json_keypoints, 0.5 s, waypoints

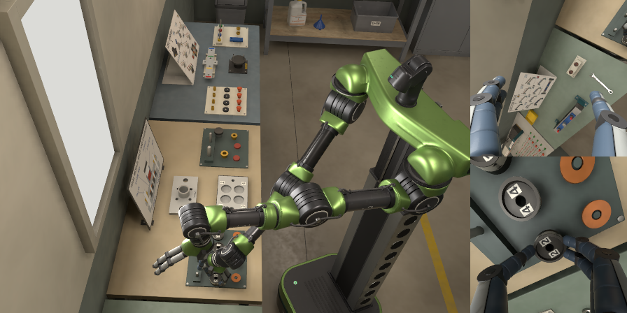R 675 -5 886, 0 0 -100, -67 74 0, 41, tips 0 -29 144, 12 30 146, -12 29 146. L 847 161 1351, 49 -4 -87, -87 -1 -49, 126, tips 0 75 145, 12 -74 147, -12 -74 147. Base. Camera 972 828 2561, -27 -63 -73, -93 35 4
{"right": {"points": [674.4, -4.5, 1005.6, 694.9, -27.1, 885.7, 654.1, 18.0, 885.6], "thumb": [0.0, -28.6, 144.4], "index": [11.5, 29.6, 146.2], "middle": [-11.5, 28.9, 146.4]}, "left": {"points": [787.6, 165.2, 1455.7, 783.1, 160.2, 1315.4, 910.3, 161.5, 1387.3], "thumb": [0.0, 75.2, 145.4], "index": [11.5, -74.1, 146.5], "middle": [-11.5, -74.1, 146.5]}, "base": [0.0, 0.0, 0.000]}

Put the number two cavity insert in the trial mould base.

{"right": {"points": [672.8, -7.8, 1021.0, 688.5, -25.0, 901.1, 657.6, 9.2, 901.0], "thumb": [0.0, -5.4, 136.3], "index": [11.5, 8.7, 140.3], "middle": [-11.5, 9.1, 140.5]}, "left": {"points": [787.8, 165.2, 1455.7, 783.3, 160.4, 1315.4, 910.5, 161.6, 1387.2]}, "base": [-0.1, -0.1, 0.001]}
